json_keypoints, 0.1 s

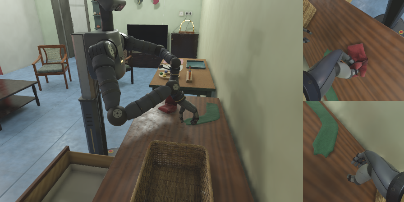R 521 -265 892, -6 -6 -100, 100 4 -6, 37, tips 15 21 124, 21 73 125, 4 73 126, -13 73 122, -28 75 109. L 448 87 906, 14 44 -89, 27 85 46, 3, tips 15 -36 125, 21 -55 126, 4 -55 125, -13 -48 122, -28 -50 109. Base. Camera 376 -1182 1445, -5 90 -43, 100 6 0
{"right": {"points": [528.6, -257.5, 1011.9, 492.7, -265.8, 894.1, 549.8, -263.5, 890.5], "thumb": [15.2, 20.6, 124.3], "index": [21.1, 72.8, 125.1], "middle": [3.6, 72.9, 125.5], "ring": [-12.9, 73.3, 121.9], "little": [-27.7, 75.2, 109.0]}, "left": {"points": [431.4, 34.3, 1012.6, 450.8, 96.4, 911.1, 444.6, 76.6, 900.5], "thumb": [15.1, -36.4, 125.2], "index": [20.7, -54.6, 125.7], "middle": [4.2, -54.6, 125.3], "ring": [-12.9, -48.2, 122.1], "little": [-27.7, -50.1, 109.1]}, "base": [0.0, 0.0, 0.000]}

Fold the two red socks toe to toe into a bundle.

{"right": {"points": [528.6, -257.5, 1011.9, 491.0, -265.9, 894.3, 551.5, -263.5, 890.4], "thumb": [15.2, 16.6, 124.3], "index": [21.1, 77.3, 125.0], "middle": [3.6, 76.9, 125.5], "ring": [-12.9, 77.9, 121.9], "little": [-27.2, 78.3, 109.0]}, "left": {"points": [428.3, 28.9, 1010.6, 448.8, 91.2, 909.6, 443.3, 74.5, 900.2], "thumb": [16.0, -54.9, 118.7], "index": [20.1, -45.5, 122.3], "middle": [4.4, -50.9, 123.7], "ring": [-12.7, -47.6, 121.8], "little": [-27.7, -49.7, 109.1]}, "base": [-0.1, 0.0, 0.000]}
